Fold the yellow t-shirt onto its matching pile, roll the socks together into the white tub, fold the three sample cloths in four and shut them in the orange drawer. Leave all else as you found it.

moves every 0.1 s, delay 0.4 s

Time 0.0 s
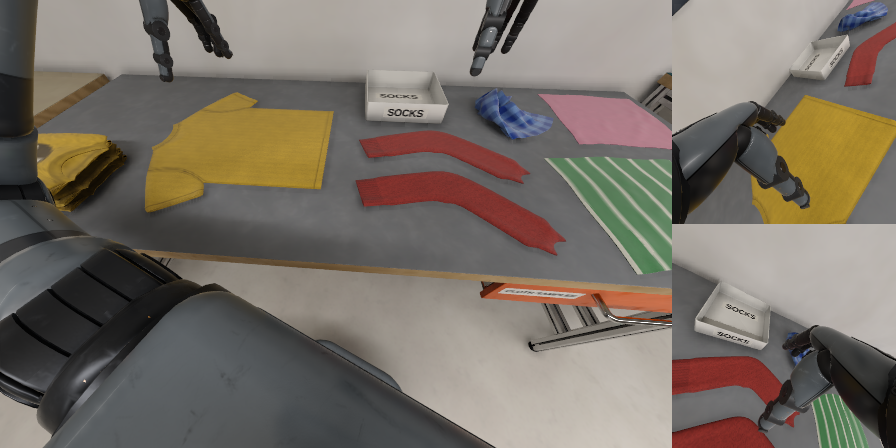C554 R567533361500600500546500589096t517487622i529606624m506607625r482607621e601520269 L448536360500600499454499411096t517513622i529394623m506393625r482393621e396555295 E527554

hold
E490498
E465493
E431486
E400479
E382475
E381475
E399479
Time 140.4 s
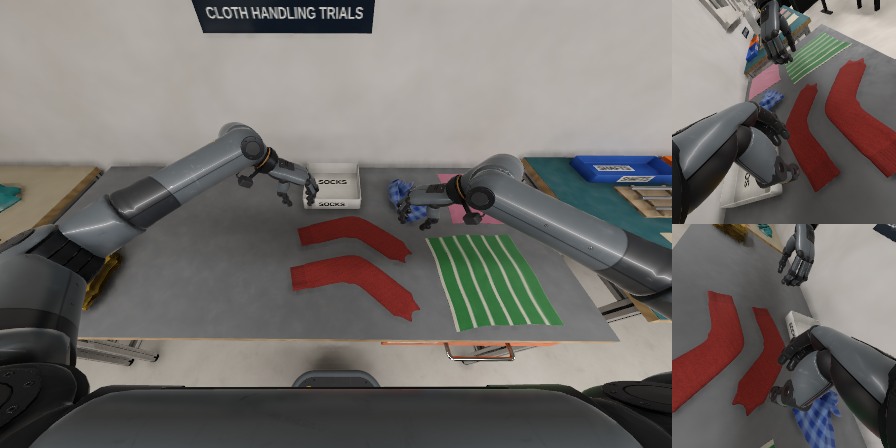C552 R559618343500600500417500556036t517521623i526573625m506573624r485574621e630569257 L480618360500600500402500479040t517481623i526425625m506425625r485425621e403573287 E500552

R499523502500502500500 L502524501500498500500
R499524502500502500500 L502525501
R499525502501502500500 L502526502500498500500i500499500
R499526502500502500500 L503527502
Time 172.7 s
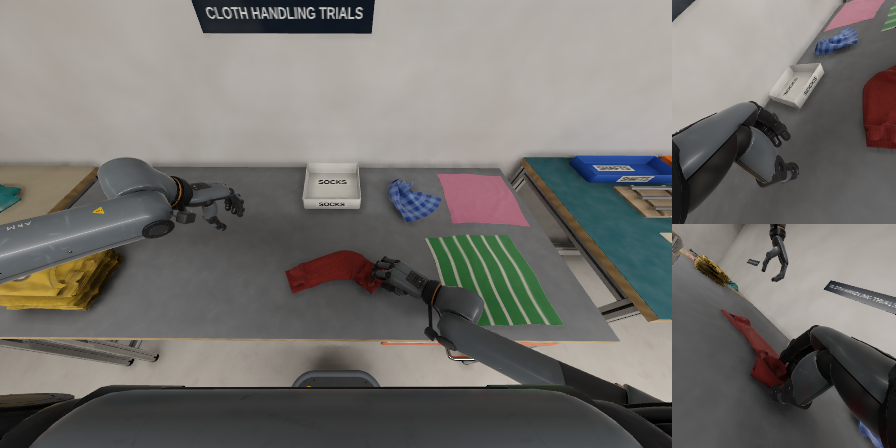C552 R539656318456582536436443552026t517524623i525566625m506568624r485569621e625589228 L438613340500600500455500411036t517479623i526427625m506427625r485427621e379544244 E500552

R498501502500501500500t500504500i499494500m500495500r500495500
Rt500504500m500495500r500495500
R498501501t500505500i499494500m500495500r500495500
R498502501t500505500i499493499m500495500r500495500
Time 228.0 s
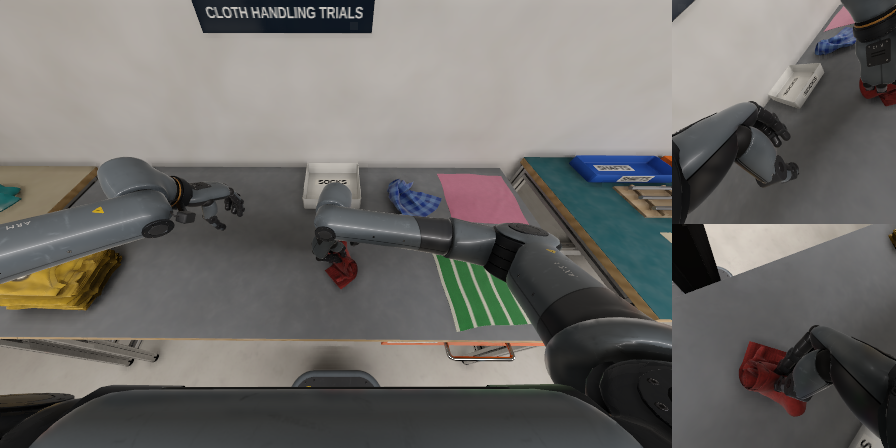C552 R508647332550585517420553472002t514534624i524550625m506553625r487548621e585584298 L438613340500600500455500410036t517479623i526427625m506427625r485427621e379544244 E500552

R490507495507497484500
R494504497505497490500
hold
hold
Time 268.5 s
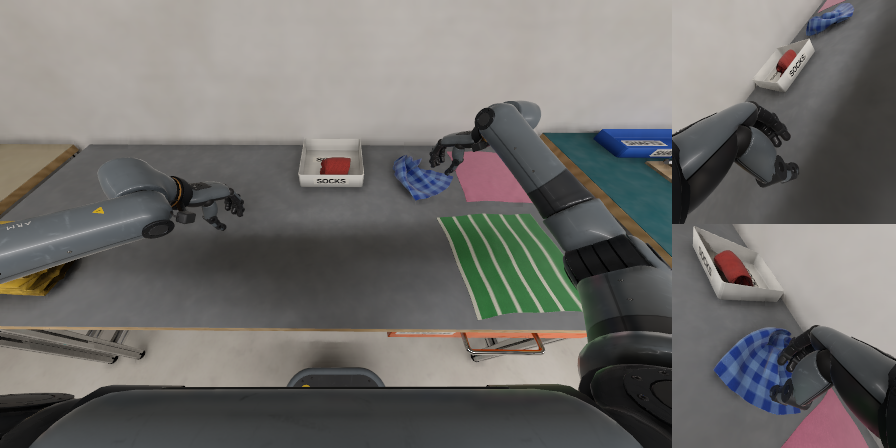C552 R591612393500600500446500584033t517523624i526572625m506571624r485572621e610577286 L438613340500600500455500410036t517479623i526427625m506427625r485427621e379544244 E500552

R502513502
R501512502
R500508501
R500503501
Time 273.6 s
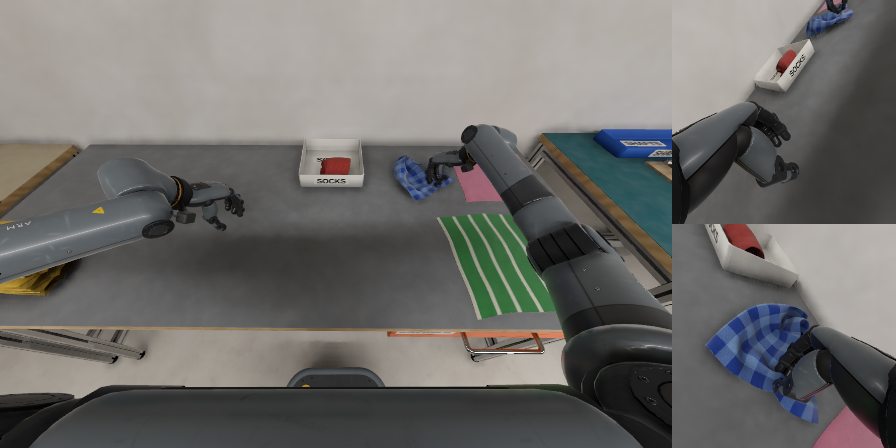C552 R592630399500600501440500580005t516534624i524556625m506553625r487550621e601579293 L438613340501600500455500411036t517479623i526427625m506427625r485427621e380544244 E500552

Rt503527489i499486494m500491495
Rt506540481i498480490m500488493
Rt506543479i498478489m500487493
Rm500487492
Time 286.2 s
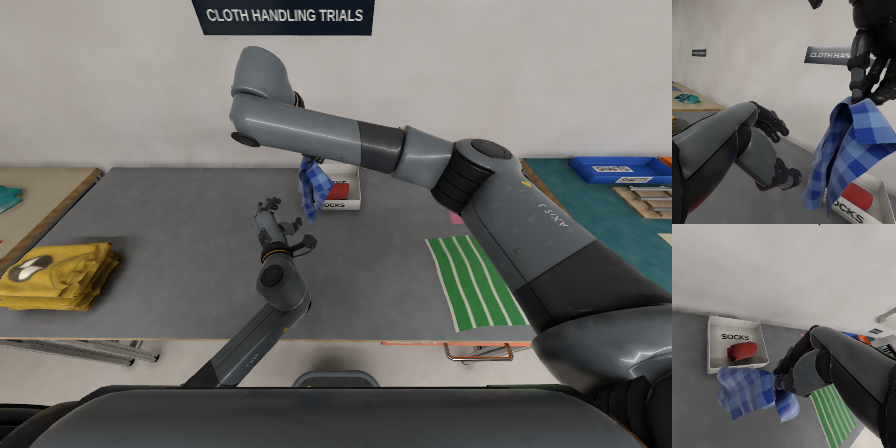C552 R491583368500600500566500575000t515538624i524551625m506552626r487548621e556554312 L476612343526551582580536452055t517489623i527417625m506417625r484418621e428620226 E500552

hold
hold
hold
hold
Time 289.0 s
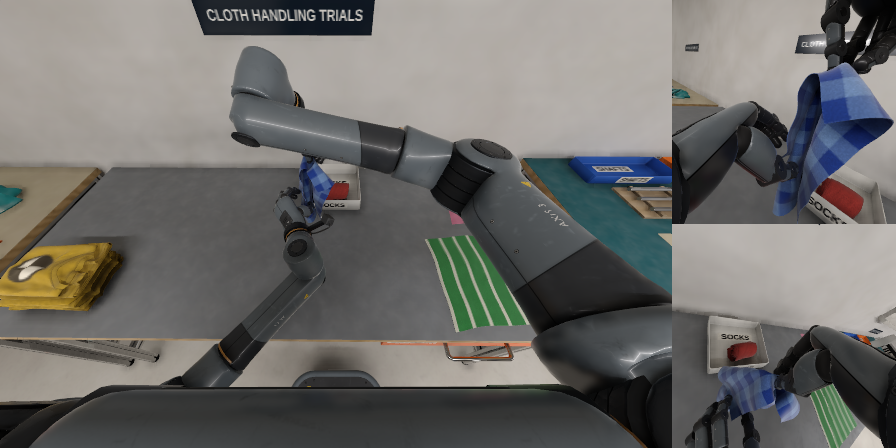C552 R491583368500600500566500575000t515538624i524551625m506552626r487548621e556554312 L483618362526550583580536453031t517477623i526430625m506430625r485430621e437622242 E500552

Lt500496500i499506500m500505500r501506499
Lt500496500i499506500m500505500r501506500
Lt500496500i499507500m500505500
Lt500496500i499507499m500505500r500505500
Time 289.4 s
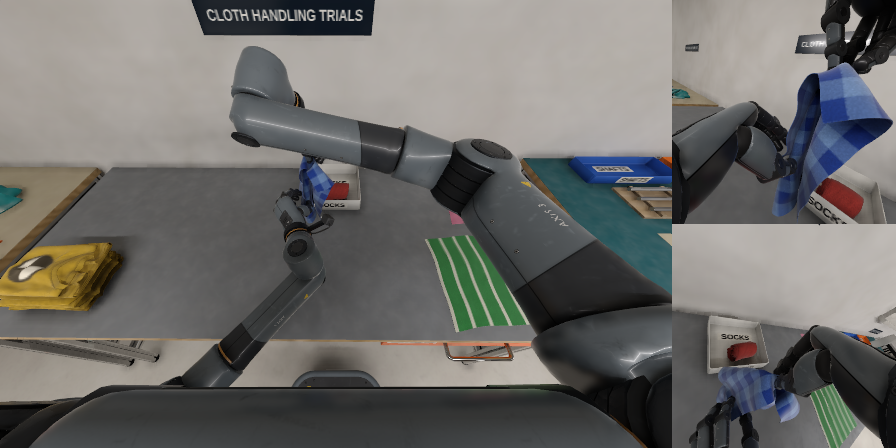C552 R491583368500600500566500575000t515538624i524551625m506552626r487548621e556554312 L483619362526550583580536453018t517472623i525438625m506436625r486437621e437622242 E500552

Lt500496500i499507499m500506500r501506500
Lt500495500i499506499m500506500
Lt500495500m500506500r500506500
Lt500495500m500506500
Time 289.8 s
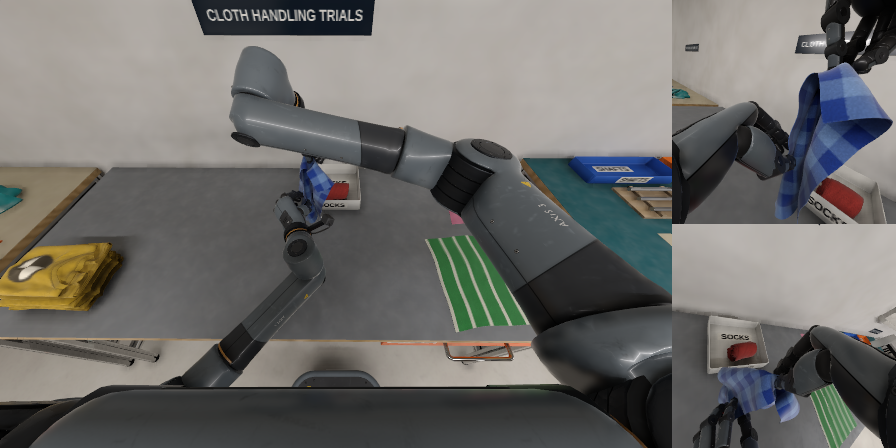C552 R491583368500600500566500575000t515538624i524551625m506552626r487548621e556554312 L483618362526550583580536453007t517467623i524445625m506442625r487444621e437622242 E500552

Li500501500
Lt502483494i499510496m500504497
Lt504470487i498519492m500509495
Lt506461479i498524488m500512493
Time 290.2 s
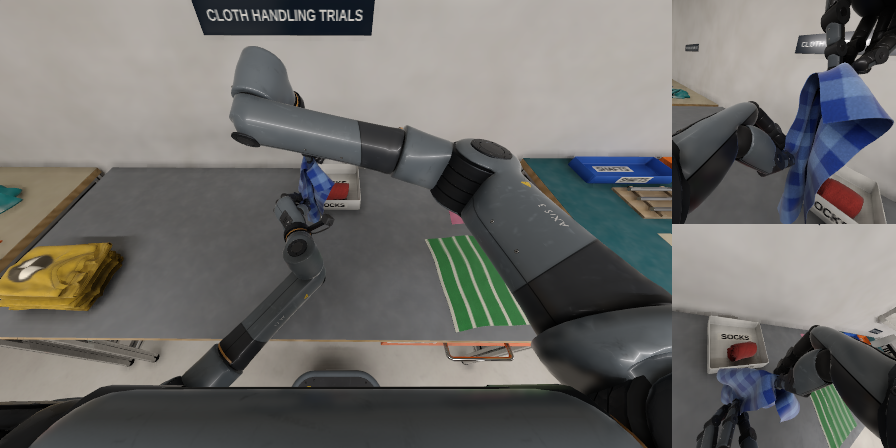C552 R491583368500600500566500575000t515538624i524551625m506552626r487548621e556554312 L483618362526550583580536453000t517464624i524450625m506450625r487451621e437622242 E500552

hold
Lm500510494
hold
hold
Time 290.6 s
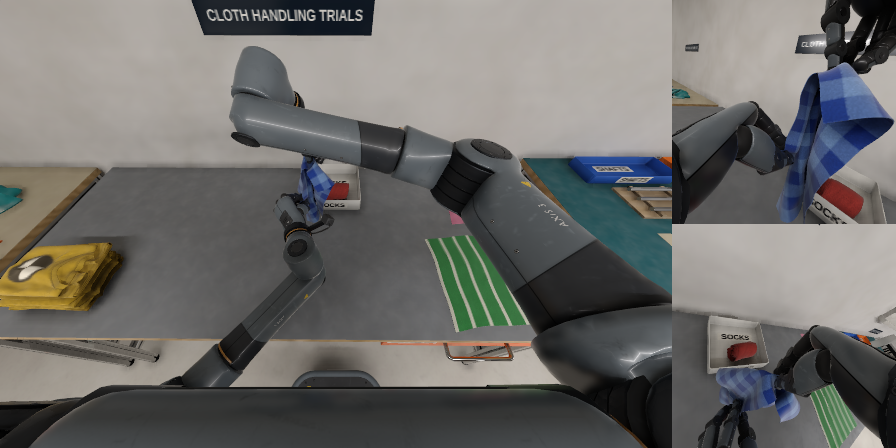C552 R491583368500600500566500575000t515538624i524551625m506552626r487548621e556554312 L483619361526550583580536453000t516462624i524451624m506452624r487453621e437622242 E500552

hold
hold
hold
hold
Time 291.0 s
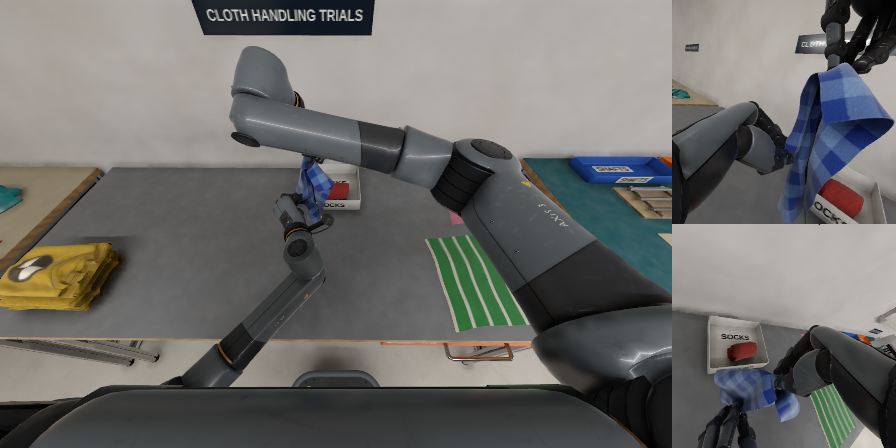C552 R491583368500600500566500575000t515538624i524551625m506552626r487548621e556554312 L483619362526550583580536453000t516462624i524451624m506454624r487453621e437622242 E500552

hold
hold
hold
hold
R502500499500498500500 L499499499
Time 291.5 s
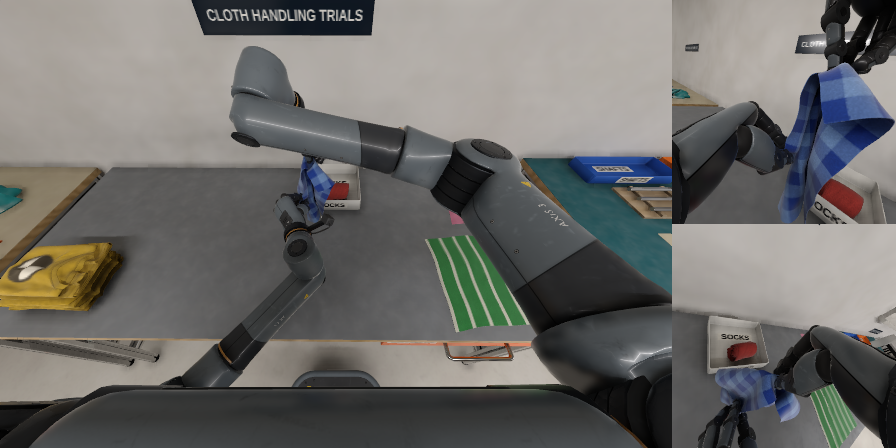C552 R491583368500600500566500575000t515538624i524551625m506552626r487548621e556554312 L483618362526550583580536453000t516461624i524451624m506454624r487453621e437622242 E500552

R503500499500496500500e509495501 L498499499499501501500
R505500500500494500500e514491501 L498498499498502501500
R506499500500493500500e514492501 L498497498498503501500
R506499500500493500500e515493500 L497497498498503501500
R506500500500493500500e516494499 L497496499498503501500
R507500500500492500500e517494499 L497495499497504502500
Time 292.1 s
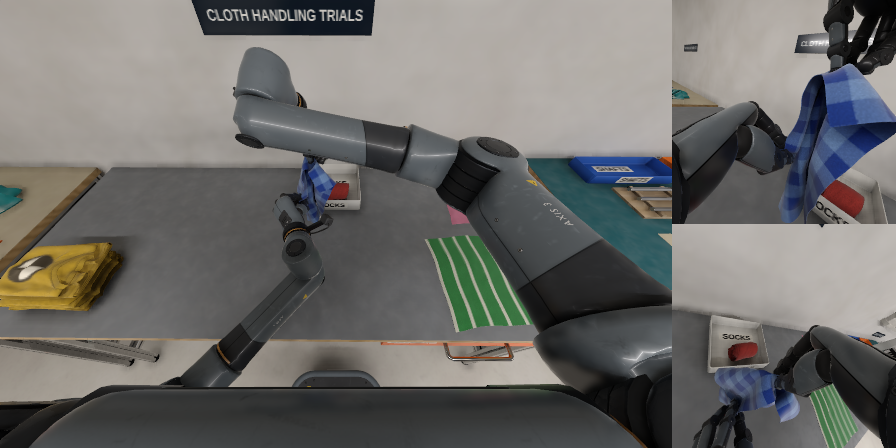C552 R492583368500600500563500578000t515538624i524551625m506552626r487548621e558553312 L483618361527551582580536451000t516461624i524451624m506454624r487453621e437622242 E500552

R508500499500491501500e519494499 L496494499496504502500
R509500499500491501500e520495498 L497495499495505502500
R509500500500490500500 L498493500495506503500
R509500500500490500500 L499492500495506504500
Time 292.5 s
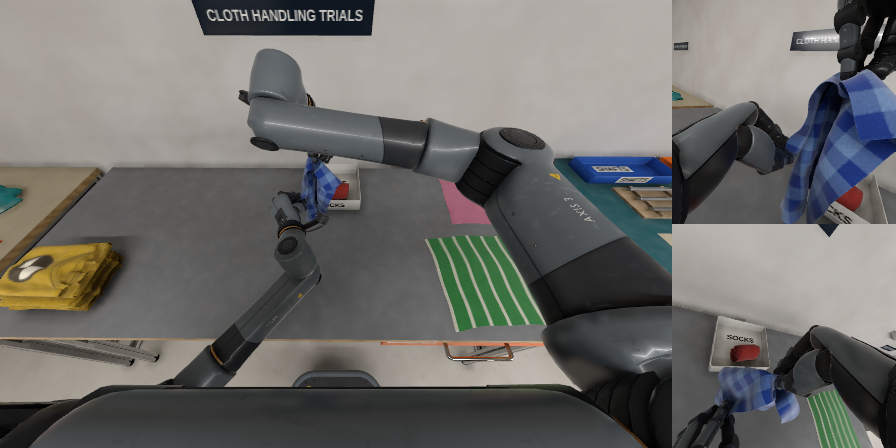C552 R495583368500600500554500584000t515538624i524550625m506552626r487548621e564550312 L482617361530554579577536447000t516461623i524451625m506454624r487453621e435622241 E500552

R509500500500490500500 L499492500495507504500
R510500500500489500500 L499491501495508504500
R511501499501489500500 L499490502494509506500e484492514
R511501499502489500500 L500488502493511507500e481490518
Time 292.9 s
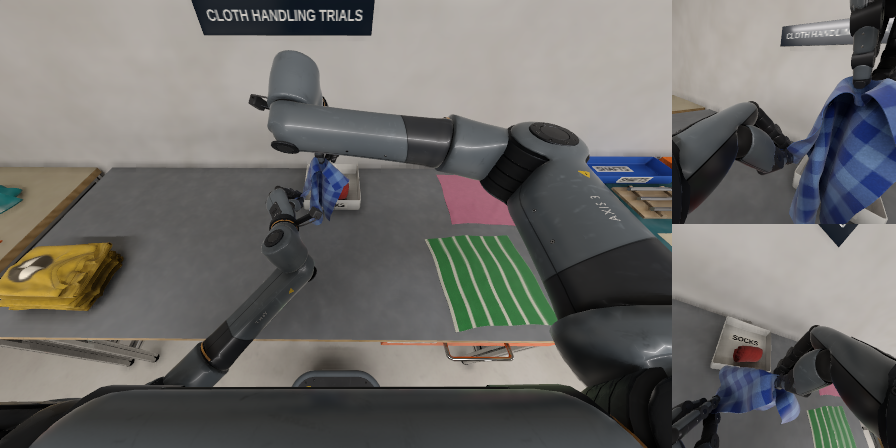C552 R498583368500600500541500591000t515538624i524550625m506552626r487548621e572548312 L481614360533560572571535438000t516461623i524451625m506454624r487453621e431621242 E500552

R511501499502488499500 L501486502493512508500e481488519
R511501499502488499500 L501485502493513509500
R512501499503489500500e520509492 L500485502493514510500t506463481
R512502499503489500500e519509492 L500485502494514510500
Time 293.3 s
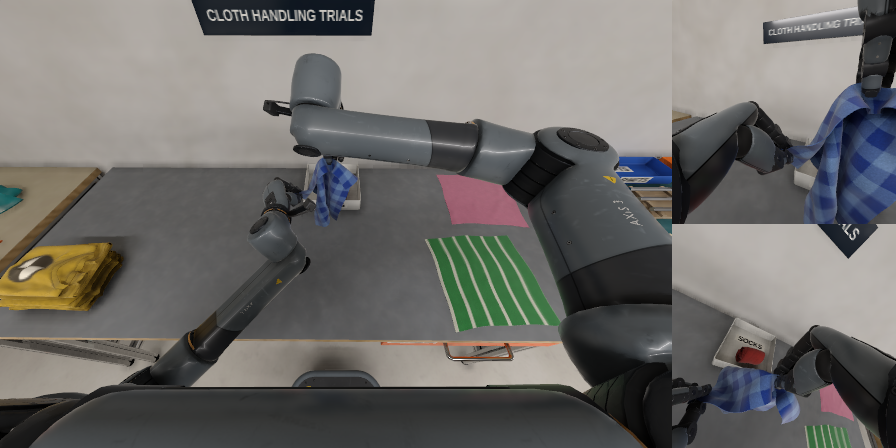C552 R503583368500600502526499597000t515538624i524550625m506551626r487548621e580549310 L480611361537569562559534427000t516461623i524451625m506454624r487453621e426619246 E500552

R511502499503490500500 L501485503494514510500
R510501500503491500500 L501485503495513510500
R509501500502491501500 L501485503496513510500
R508501499502491500500 L501487503496513509500
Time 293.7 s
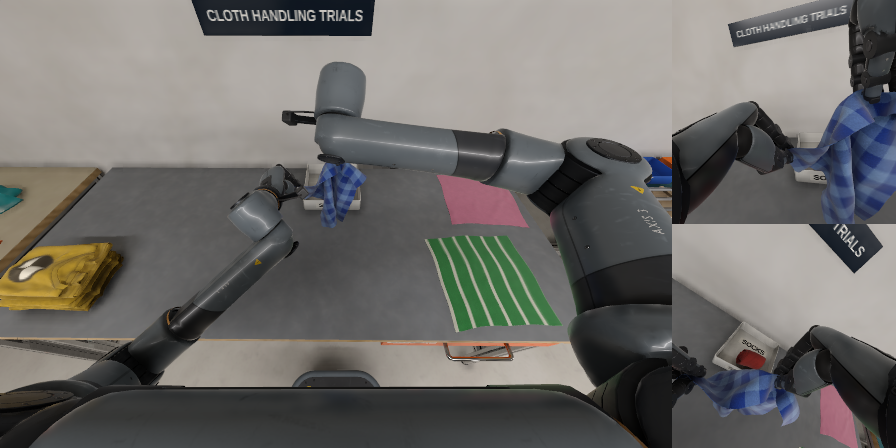C552 R508584367500600506509494599000t515538624i524550625m506551626r487548621e589551307 L481605361538580547539533414000t516460623i524450625m506454624r487453621e418613255 E500552

R507500499502492500500 L501488503497512508500
R507501499502493500500 L501488504497511508500e490479516
R507501499502493501500 L502488504497511508500
R506501499502494501500 L502489504498511508500
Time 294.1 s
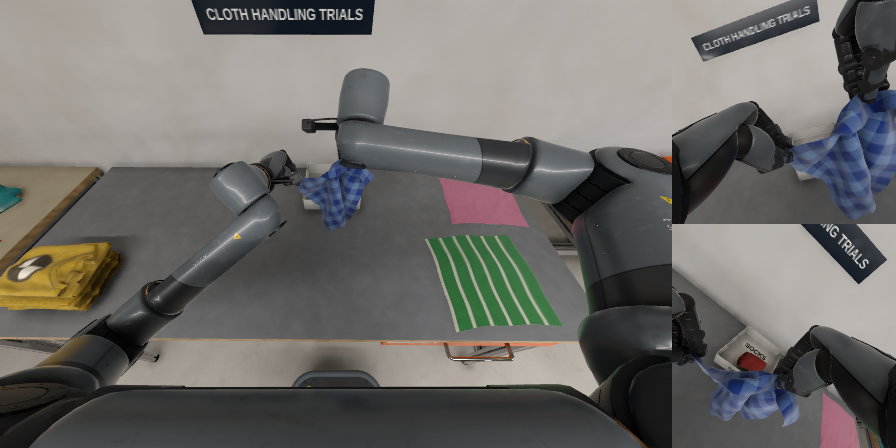C552 R512584367499600509495491599000t515538624i524550625m506551626r487548621e597552303 L481599362533588535516531406000t516460623i524450625m506454624r487453621e411605264 E500552

R506502499502495501500 L502490504498511508500
R505501500502495500500 L502490505498511507500
R504501500502495500500 L502490505499510507500
R504501500501495500500 L502491504499509506500
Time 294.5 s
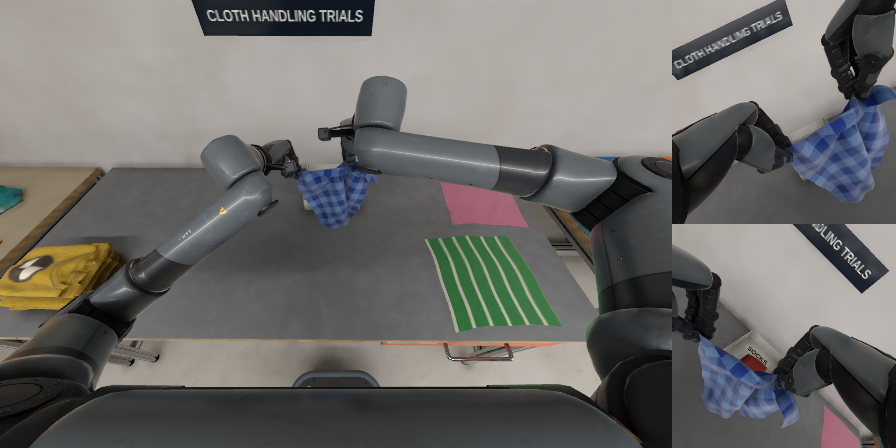C552 R515585367498599513484487598000t515538624i524550625m506551626r487548621e603552299 L481595363527593525497527404000t516459623i524450625m506454624r487453621e407597271 E500552

R504500500501496501500 L502492504499508506500
R503500499501497501500 L502493503499508505500
R503501499501498500500 L502494502500507504500
L501495502500504502500
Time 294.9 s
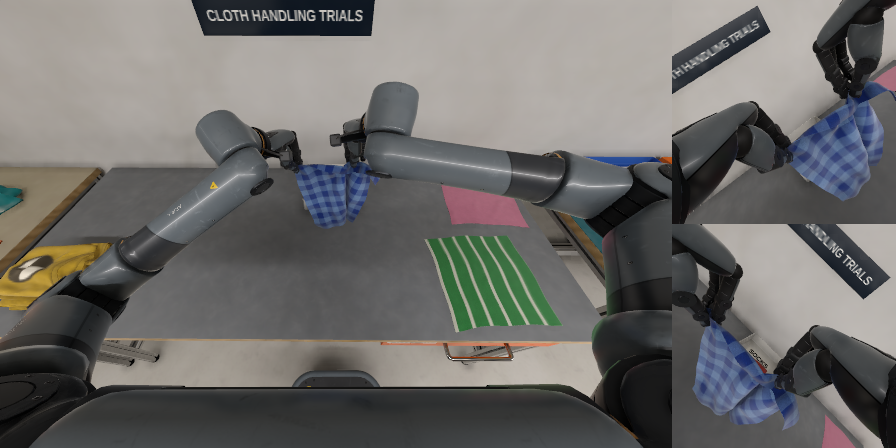C552 R517586367496599515477484596000t515538624i524550625m506551626r487548621e606553297 L482591365520596520479524405000t516459623i524450625m506454624r487453621e406590277 E500552

R500500500 L500498501
hold
hold
hold
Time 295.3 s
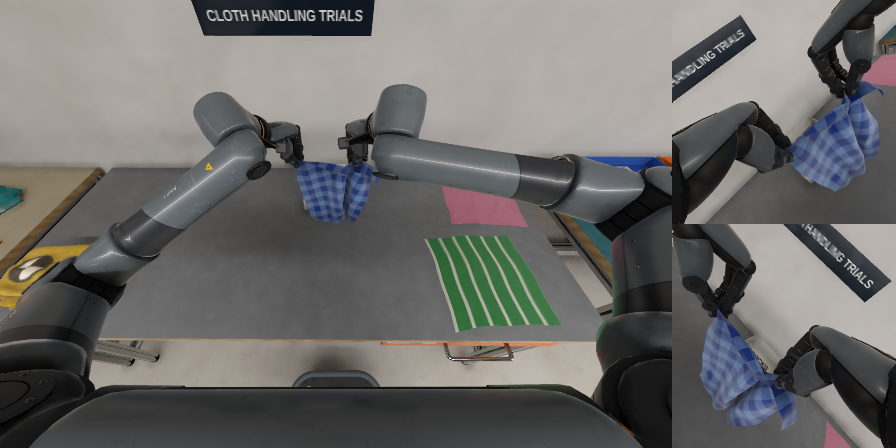C552 R518586367495599516473483595000t515538624i524550625m506551626r487548621e608553295 L482589367516597517467521408000t516459623i524450625m506454624r487453621e405586281 E500552

hold
hold
hold
hold
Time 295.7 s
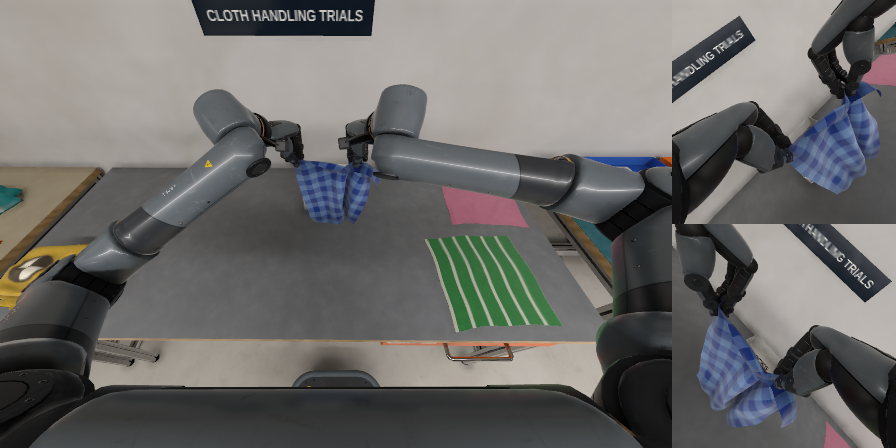C552 R518586367495599516473483595000t515538624i524550625m506551626r487548621e609553295 L483588367516597517467521408000t516459623i524450625m506454624r487453621e406585282 E500552

hold
hold
hold
hold
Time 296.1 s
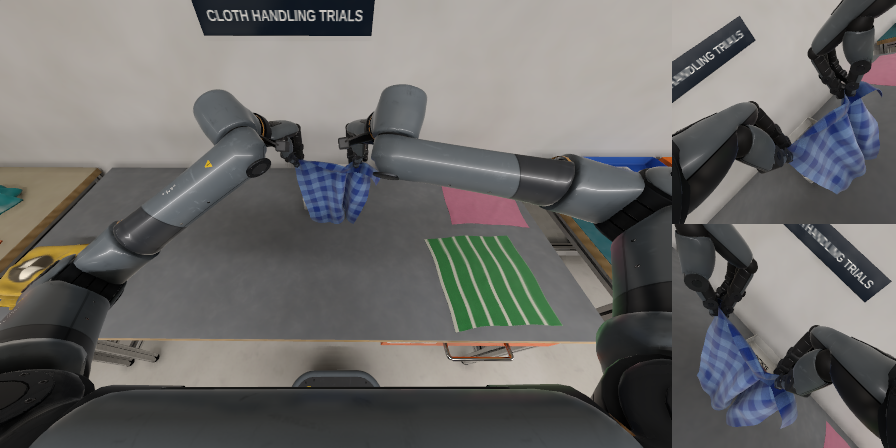C552 R518586367495599516473483595000t515538624i524550625m506551626r487548621e609553295 L483588367516597517467521408000t516459623i524450625m506454624r487453621e406585282 E500552

hold
hold
hold
hold
R500501507 L498500507500500501500
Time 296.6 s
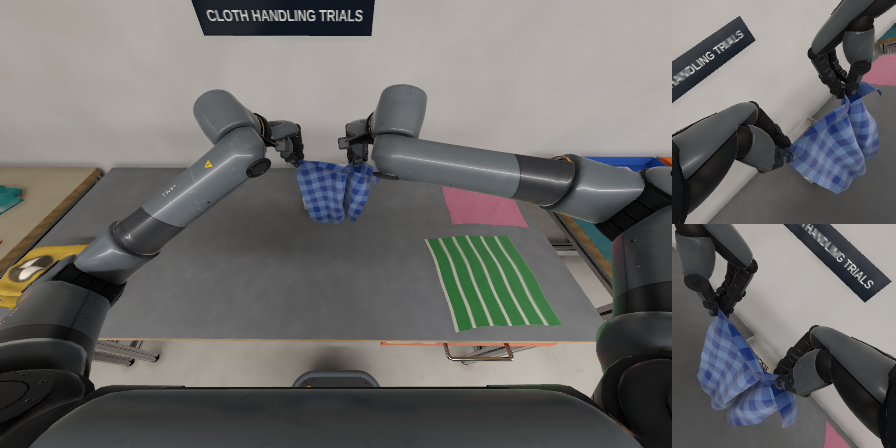C552 R518586367495599516473483595000t515538624i524550625m506551626r487548621e609553295 L483588367516597517467521408000t516459623i524450625m506454624r487453621e406585282 E500552

R500502514501499500500 L497501515
R499504518 L497503519500500501500
R499506517 L497504518
R499507512 L498504514501499501500
R500508507 L498505510
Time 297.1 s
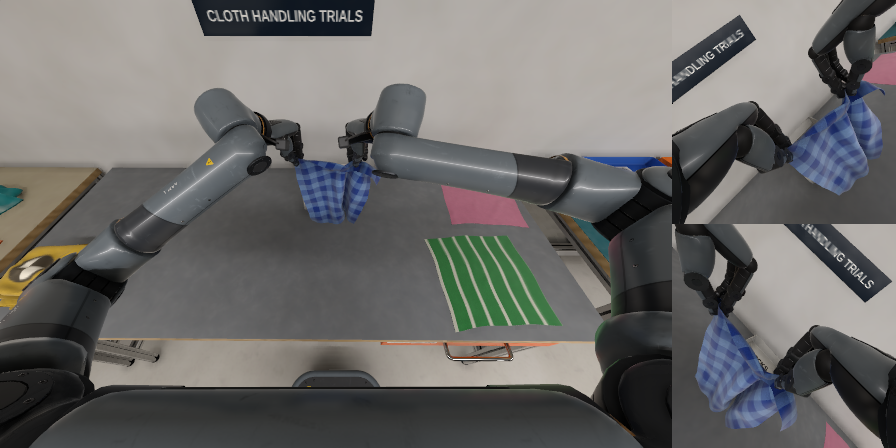C552 R518586369495599516472483595000t515538624i524550625m506551626r487548621e608553295 L482588369515597517467521408000t516459623i524450625m506454624r487453621e406585283 E500552

R500512501 L498509504501500501500
R500517497 L500514499
R500520495 L500519495500500501500
R500521493 L500521493
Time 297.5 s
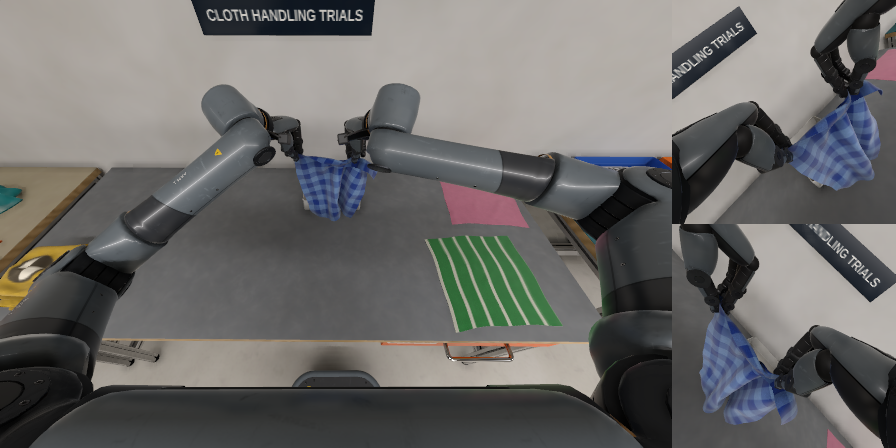C552 R517589375495598517472482594000t515538624i524550625m506551626r487548621e606555297 L481590376514598517468521408000t516459623i524450625m506454624r487453621e408584285 E500552

R500520490e505507495 L500521491501500501500
R500519488e504505496 L500520489
R500517486499500500500 L499518486
R499517483498500500500 L499517484
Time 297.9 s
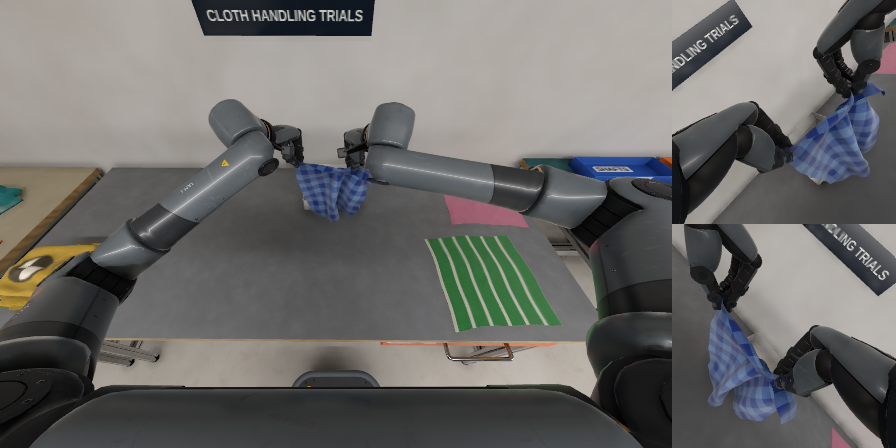C552 R517596374495598517472482594000t515538624i524550625m506551626r487548621e606559296 L481597375512598517467520408000t516459623i524450625m506454624r487453621e408586284 E500552

R499517481498500500500 L499518482500501501500
R499516480498500499500 L499518480e491505483
R500516478498500499500 L499517478
R500516477498500499500 L499516477500501500500
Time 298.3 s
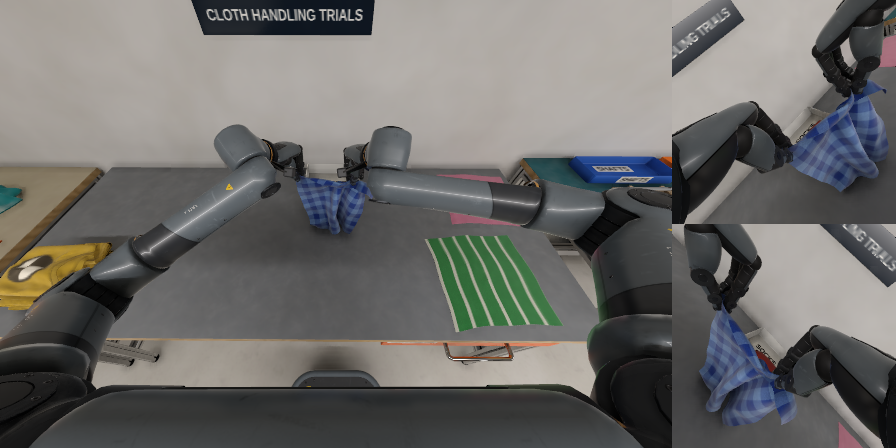C552 R517604369495599516472483594000t515538624i524550625m506551626r487548621e607561295 L481605370512598518467521408000t516459623i524450625m506454624r487453621e407590278 E500552

R500516477497500499500 L499516477500502501500
R499516478497500499500 L499516478
R499516479497499499500 L500517478
R499516479 L500517478499501501500
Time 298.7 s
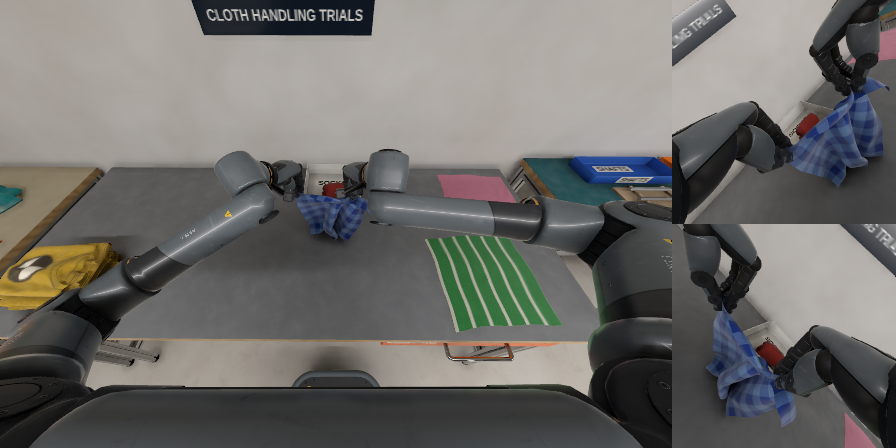C552 R517611360496599513472486595000t515538624i524550625m506551626r487548621e609565292 L480613361511598518466521408000t516459623i524450625m506454624r487453621e403593271 E500552

R500515479498500499500 L499516479
R499515478497500499500e502505496 L499515479500501501500
R499514478e502504496 L499515478
R499514478498500500500 L500514478499501502500
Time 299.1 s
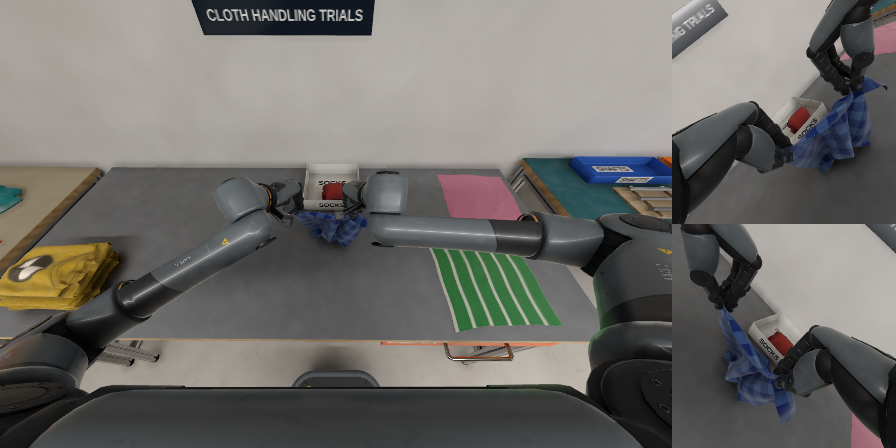C552 R517618350497600509471490595000t515538624i524550625m506551626r487548621e611568289 L480620351510598518464521409000t516459623i524450625m506454624r487453621e401596262 E500552

R500514479497500499500 L500514479
R499513480497500499500 L499513479499500502500
R499513480497500499500 L499514479
R499512480497500499500 L499513480499501501500
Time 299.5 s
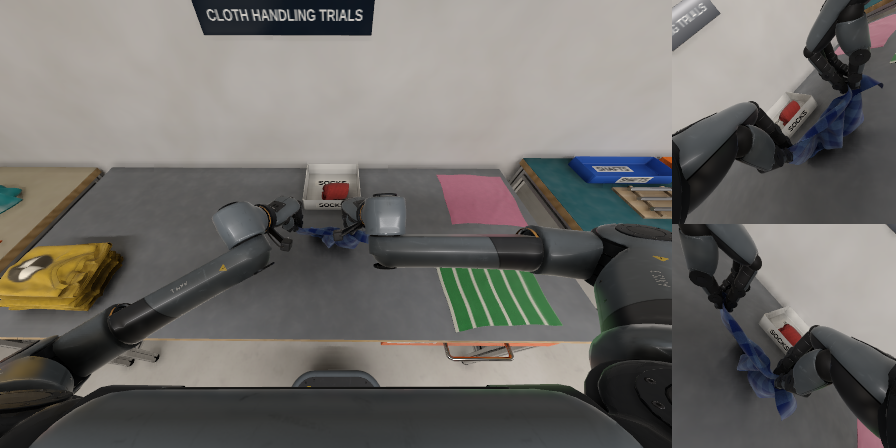C552 R516625341498600507471493595000t515538624i524550625m506551626r487548621e612571287 L480626342509598518463520409000t516459623i524450625m506454624r487453621e399598254 E500552

R500511480497500499500 L499512481
R500511481497500499500 L500511482499501501500
R499511483497500499500 L500511482499502501500
R499511484497500499500e499503499 L499511483
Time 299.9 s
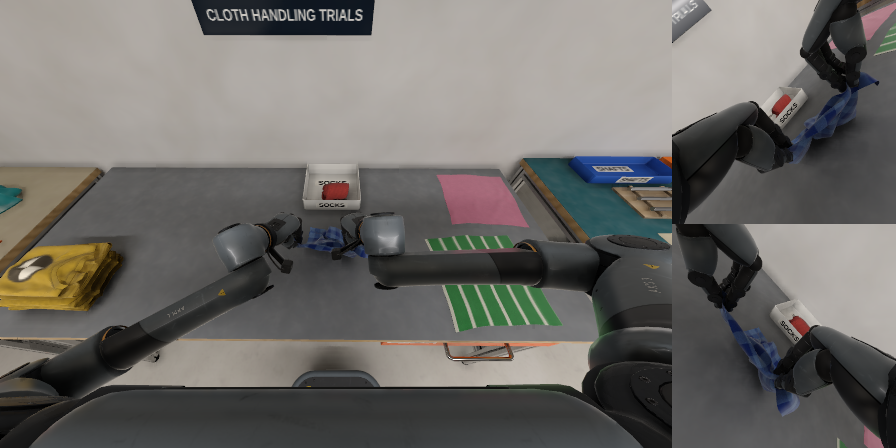C552 R516630332499600503471497596000t515538624i524550625m506551626r487548621e612575285 L479632333507598517462518409000t516459623i524450625m506454624r487453621e398599246 E500552

R500510484497500499500 L499510484499501500500
R500508485496500499500 L500509484498501500500
R499508485496500499500 L500509486498501501500
R499508487497500499500 L500508487499501501500e496496492
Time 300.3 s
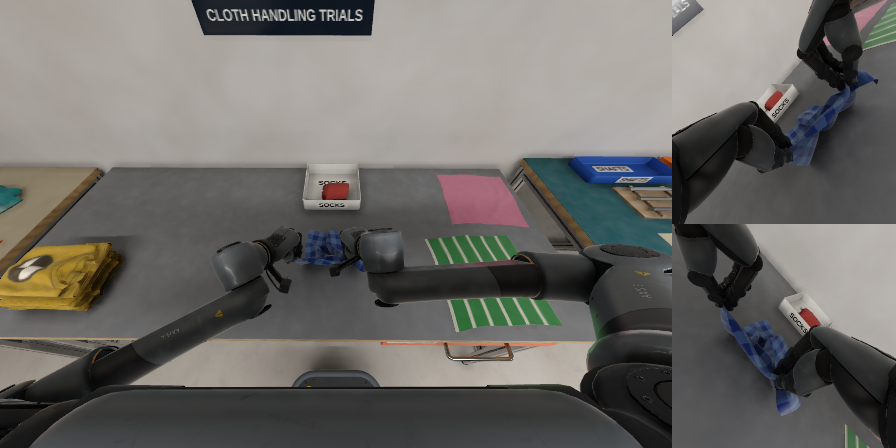C552 R516635324500600498471502596000t515538624i524550625m506551626r487548621e612578283 L479637325506599516460517410000t516459623i524450625m506454624r487453621e397599240 E500552

R500507489497500499500 L499507488499501501500
R500505490 L499506490499501500500
R500503494 L500504494
R500501498499500500500
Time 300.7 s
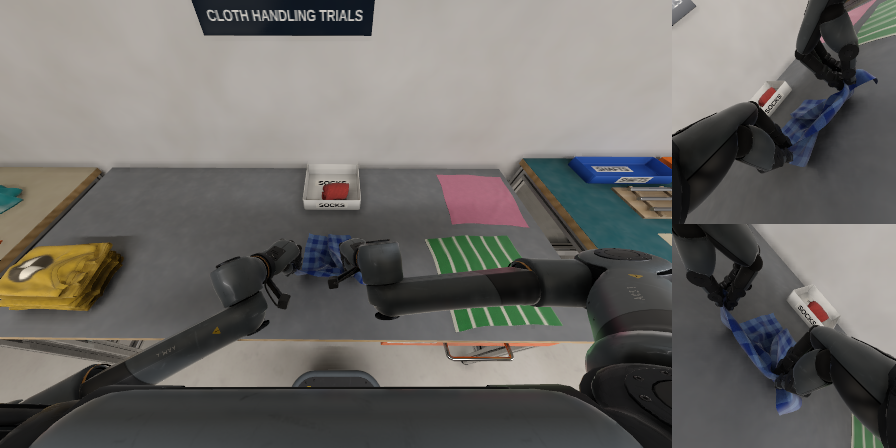C552 R516639317502600493472507596000t515538624i524550625m506551626r487548621e612579282 L479641318506599514459515410000t516459623i524450625m506454624r487453621e396599234 E500552

hold
hold
hold
hold
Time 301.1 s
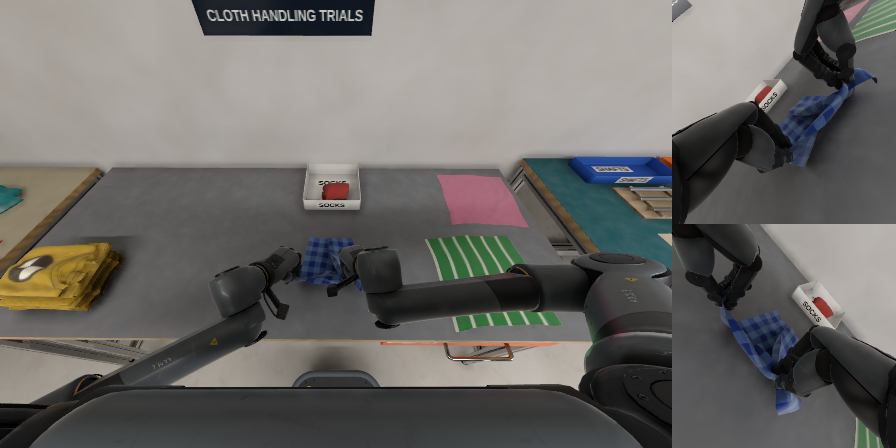C552 R516641314502600491472509595000t515538624i524550625m506551626r487548621e612581282 L479643314506599513458514410000t516459623i524450625m506454624r487453621e395598231 E500552

hold
hold
hold
R500501499498500499500 L500500499499501501500
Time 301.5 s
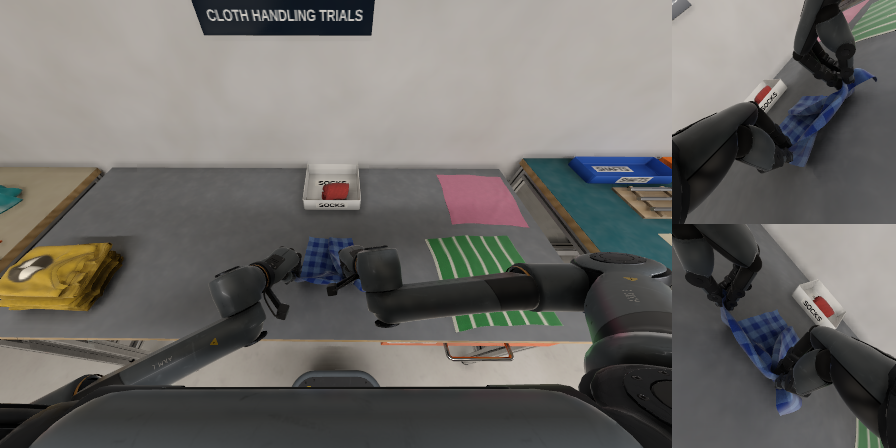C552 R516641314502599490472510595000t515538624i524550625m506551626r487548621e612581282 L479643314506599513458514410000t516459623i524450625m506454624r487453621e395598231 E500552

R500502497495500498500 L500501498498502501500
R500503497493500497500 L501502498498502501500
R500504497492500497500 L501503498497501502500
R500506496491500497500 L501504497497501502500
R500508495490499497500 L502504497497502502500
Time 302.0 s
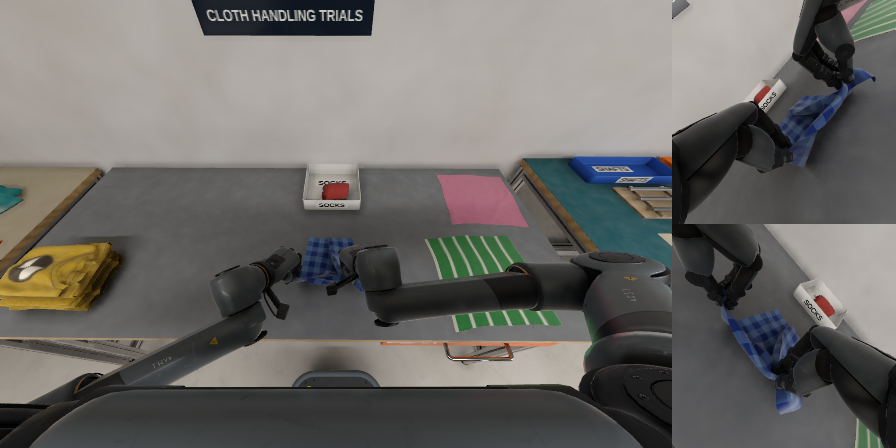C552 R515641313503599488472512595000t515538624i524550625m506551626r487548621e611581282 L479643314505599512457513411000t516459623i524450625m506454624r487453621e395597232 E500552

R500509494489500497500 L502506497496502502500
R500510494489500497500 L502506497496502502500
R500512494490500497500e493499507 L502506497496502502500
R501513494490500497500 L501507497496502502500
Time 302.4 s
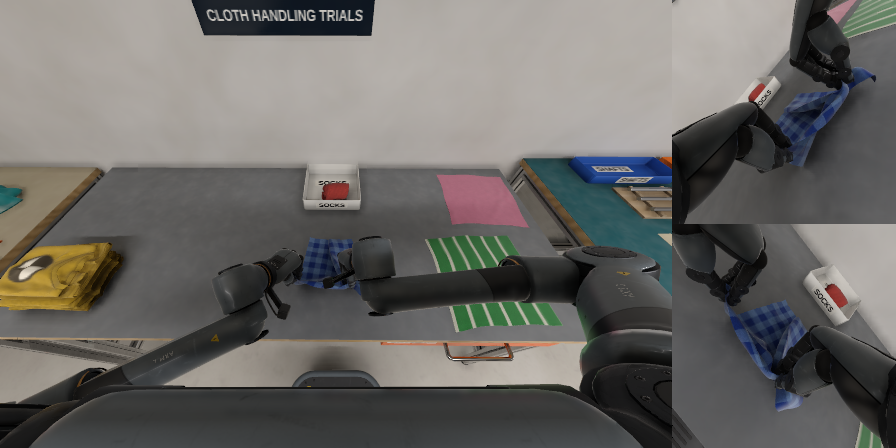C552 R516644311508597476472525593000t515538624i524550625m506551626r487548621e609581284 L480645313503600508455508411000t516459623i524450625m506454624r487453621e395597233 E500552

R501514494490500497500 L501507497497501501500
R500514494491500497500 L501507497497501501500
R500513495493500498500 L501506497497501501500
R501512496494500498500 L501505498498501501500
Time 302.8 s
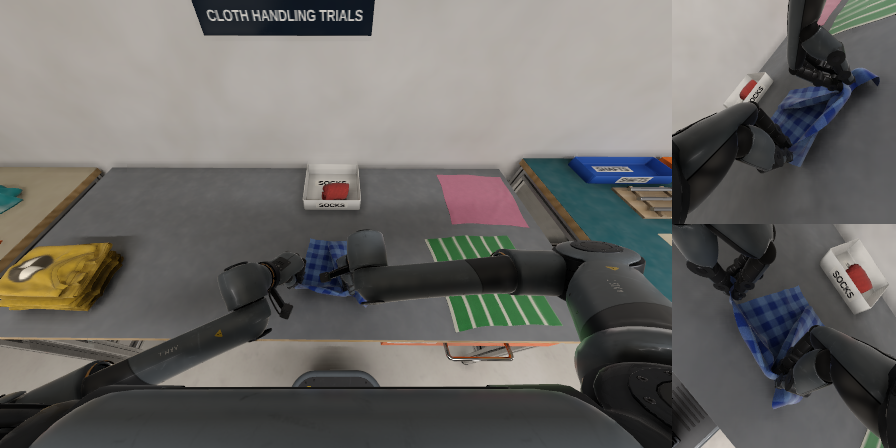C552 R516648308512591461474541587000t515538624i524550625m506551626r487548621e606581287 L480647311500600502452502412000t516459623i524450625m506454624r487453621e395598236 E500552

R501507497 L501503499499501501500
hold
R500500499500500500500
hold
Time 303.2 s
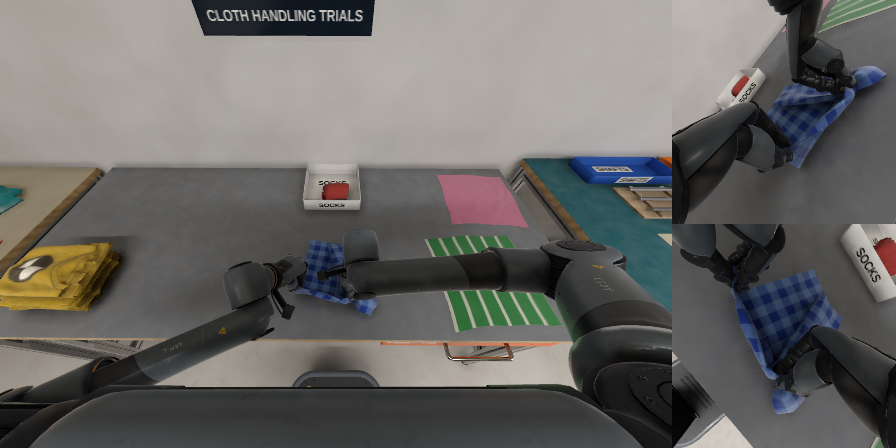C552 R516654305515585450476553582000t515538624i524550625m506551626r487548621e603583288 L481650310499600497451497413000t516458623i524449625m506454624r487453621e396598238 E500552

Rt507538480m500485492
Rt505527487i499489494m500493495r499506501
R501500501t503503497i501507500m500509498r499513501
Rt502485499i502520500m500516499r498522500
Rt502480500i502519500m500515499
Ri502516500m500514500r499510499
